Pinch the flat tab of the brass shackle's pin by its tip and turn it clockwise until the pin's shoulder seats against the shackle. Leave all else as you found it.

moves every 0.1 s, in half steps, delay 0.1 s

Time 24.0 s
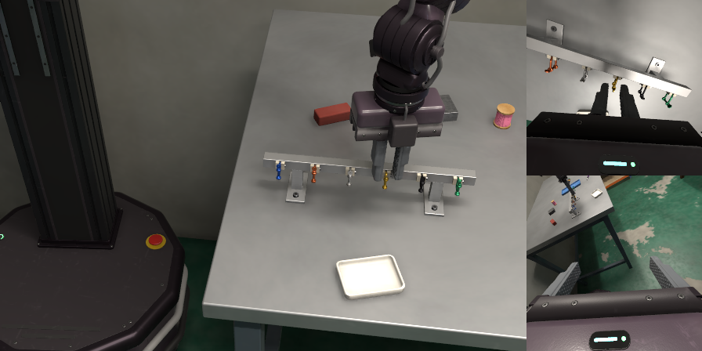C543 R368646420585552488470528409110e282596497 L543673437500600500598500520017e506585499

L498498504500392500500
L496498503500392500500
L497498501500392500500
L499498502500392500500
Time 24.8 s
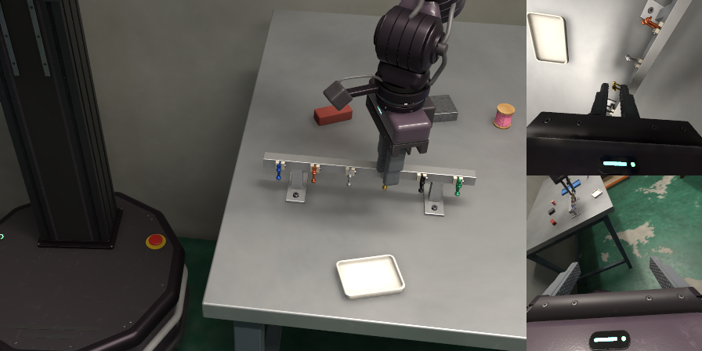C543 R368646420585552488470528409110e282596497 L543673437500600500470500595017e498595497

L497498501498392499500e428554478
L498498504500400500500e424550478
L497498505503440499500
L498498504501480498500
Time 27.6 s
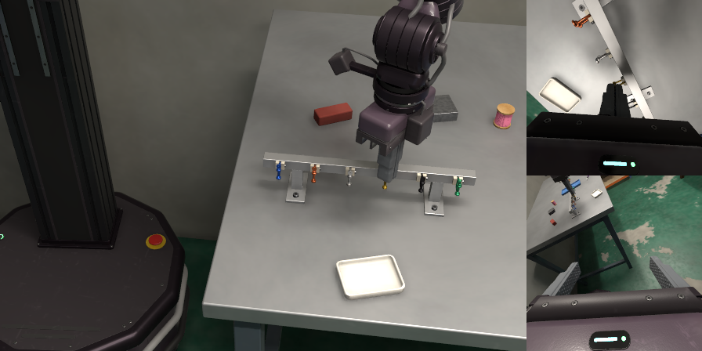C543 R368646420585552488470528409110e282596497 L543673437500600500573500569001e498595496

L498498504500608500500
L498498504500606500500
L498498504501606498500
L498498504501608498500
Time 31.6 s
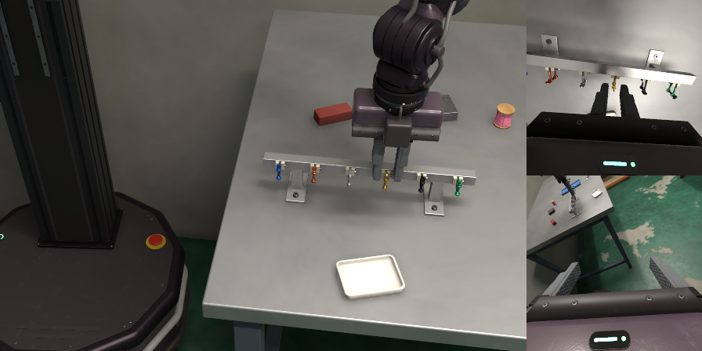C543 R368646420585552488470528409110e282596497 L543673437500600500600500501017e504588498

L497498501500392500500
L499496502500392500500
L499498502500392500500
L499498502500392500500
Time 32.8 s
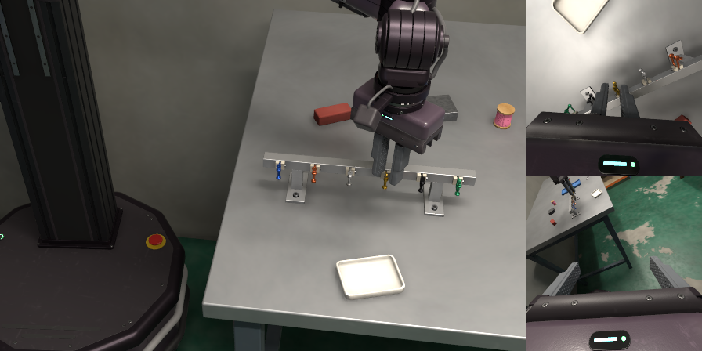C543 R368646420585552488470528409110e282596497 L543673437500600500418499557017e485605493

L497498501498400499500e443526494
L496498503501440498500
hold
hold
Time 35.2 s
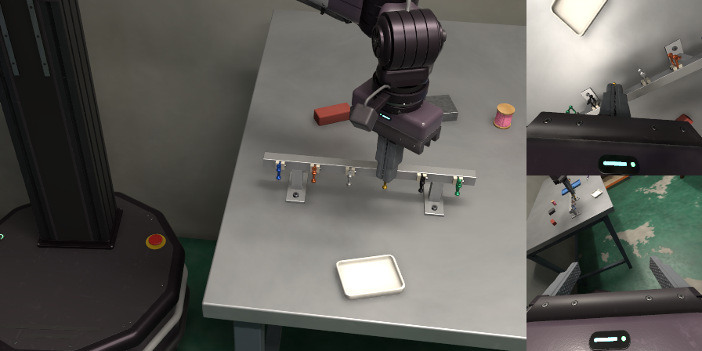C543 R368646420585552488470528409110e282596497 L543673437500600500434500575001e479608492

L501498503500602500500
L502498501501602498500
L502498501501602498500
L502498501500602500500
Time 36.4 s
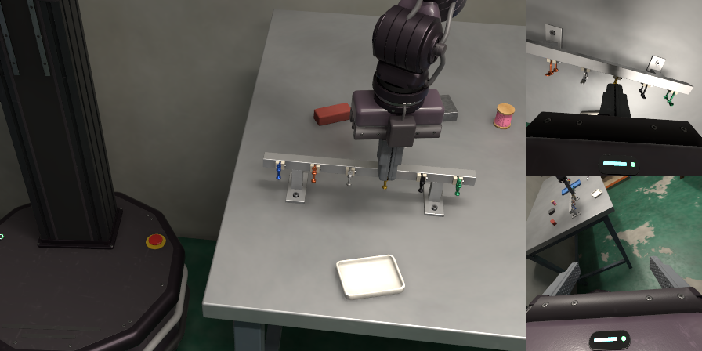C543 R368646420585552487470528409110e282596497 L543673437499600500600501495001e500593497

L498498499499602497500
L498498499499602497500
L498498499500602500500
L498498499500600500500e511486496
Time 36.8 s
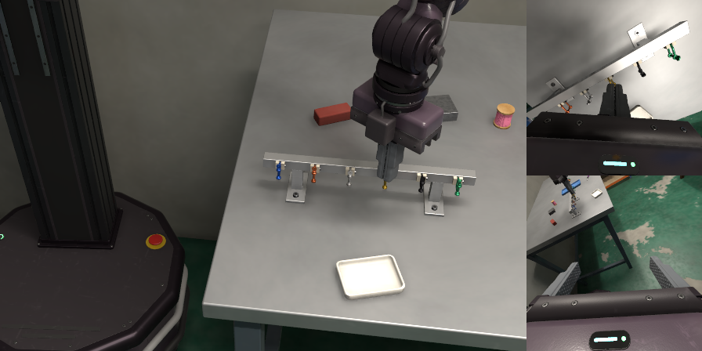C543 R368646420585552487470528409110e282596497 L543673437500600500567500425001e504588498

L497498501498586499500
L497498501498572499500
L497498501500558500500
L497498501500548500500
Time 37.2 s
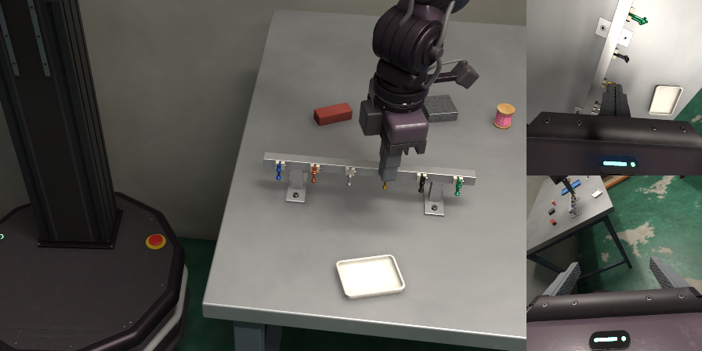C543 R368646420585552487470528409110e282596497 L543673437500600500510500400001e507585499

L497498501498540499500
L497498501498532499500
L497498501500526500500
L497498501500522500500
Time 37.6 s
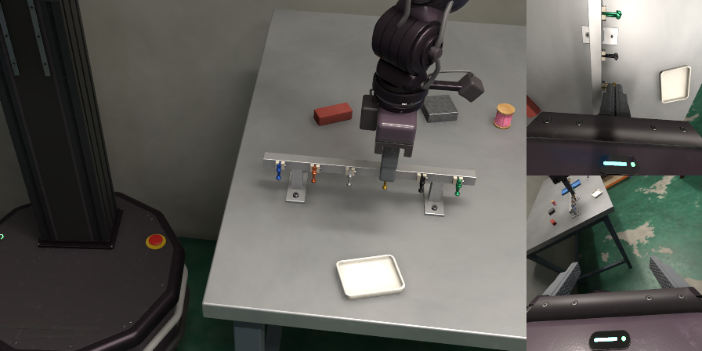C543 R368646420585552488470528409110e282596497 L543673437500600500481500402001e508583499

L497498501500514500500
L497498501500504500517
hold
hold
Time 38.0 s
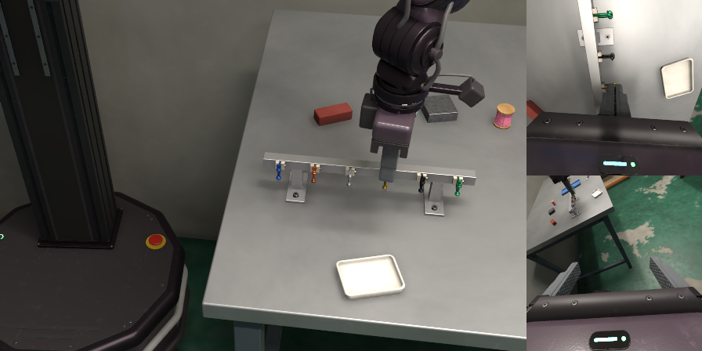C543 R368646420585552488470528409110e282596497 L543673437500600501473501404001e508582498

hold
hold
hold
hold
hold
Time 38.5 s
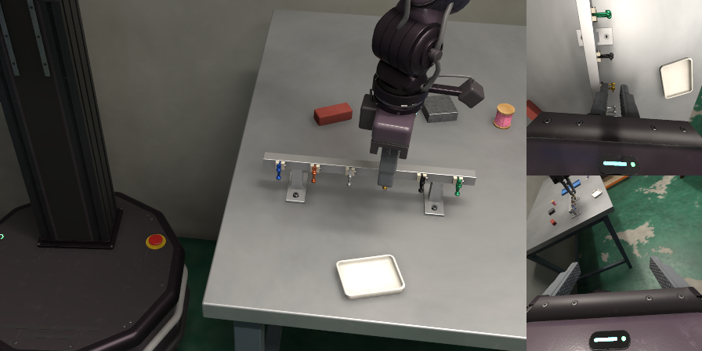C543 R368646420585552488470528409110e282596497 L543673436500600500473500404018e508582498

hold
hold
L497496505
hold
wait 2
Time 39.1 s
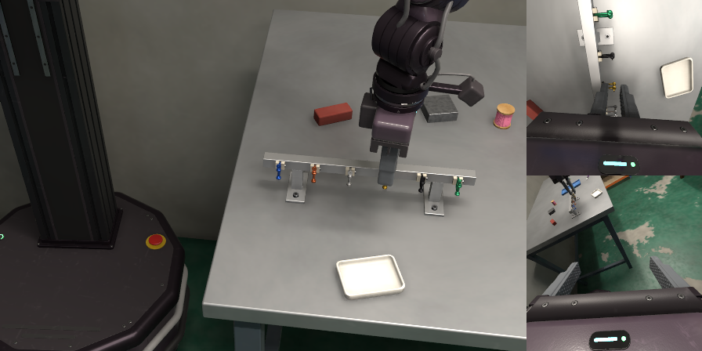C543 R368646420585552488470528409110e282596497 L543673437500600500473500404018e508582499

L498486504
L498474504498500499540
L498460504495500493540
L496448504492500489540
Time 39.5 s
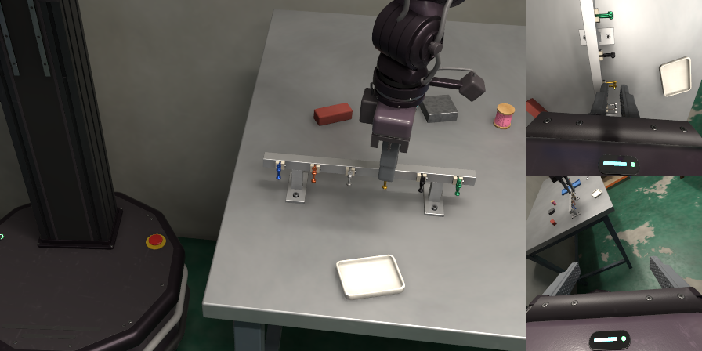C543 R368646420585552488470528409110e282596497 L543670437500600500473500404018e509581500

L490442506486500482540e508486564
L487438509483500476540e500492580
L480436514481500475540e491500587
L476434517478500472540
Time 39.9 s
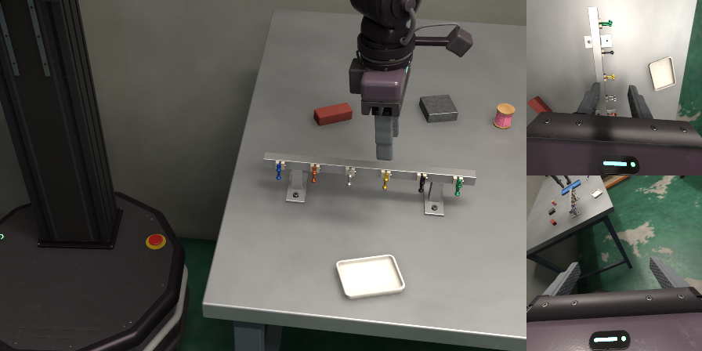C543 R368646420585552488470528409110e282596497 L542658438514599490473494404050e511578515

L473440523479500470540
L471448523478500472531
L472458520480500472500
L475464519482500473500e452510575
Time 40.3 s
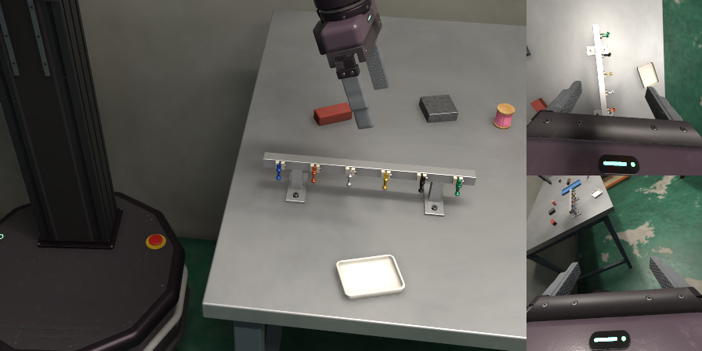C543 R368646420585552488470528409110e282596497 L536645442535590475470485406108e505579535

L481474515482500478500e448512566
L488484512485500481500e455504551
L492492507493500488500e474502530
Le493500510
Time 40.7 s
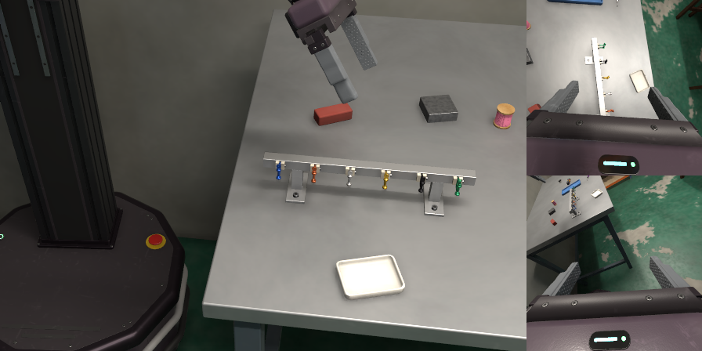C543 R368646420585552488470528409110e282596497 L532639445549579464467479408110e494581550

hold
hold
hold
hold
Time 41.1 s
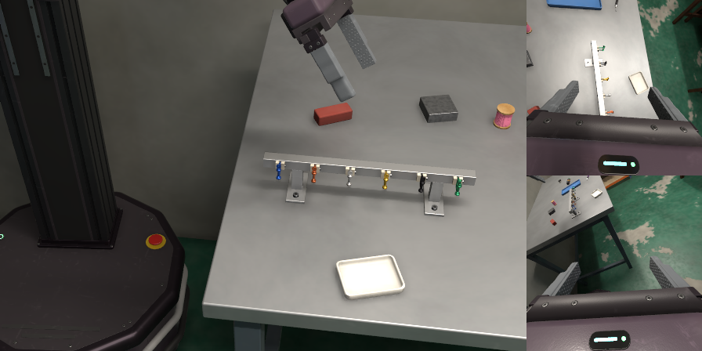C543 R368646420585552488470528409110e282596497 L532639445551578463466479408110e493581551

hold
hold
hold
hold
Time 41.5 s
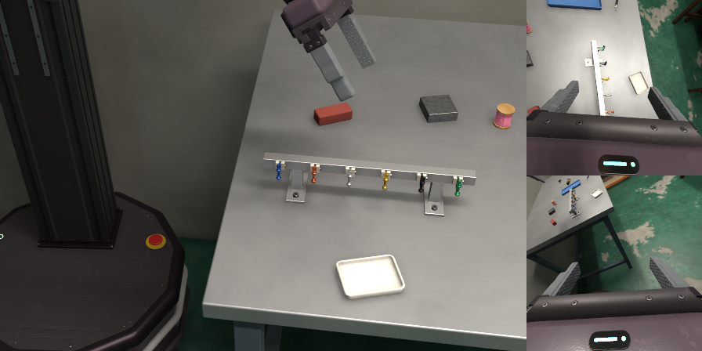C543 R368646420585552487470528409110e282596497 L532639445551578463466479408110e493581551

hold
hold
hold
hold
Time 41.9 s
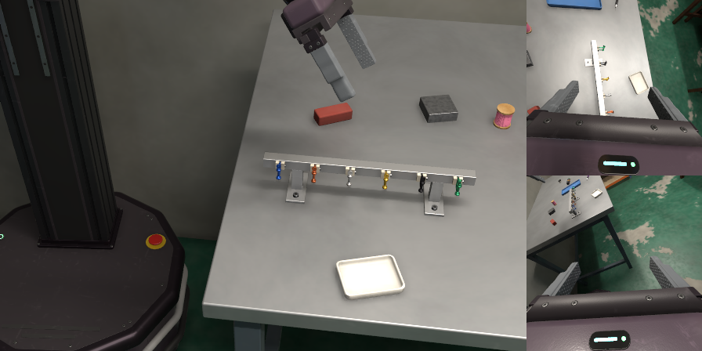C543 R368646420585552488470528409110e282596497 L532639445551578463466479408110e493581551

done
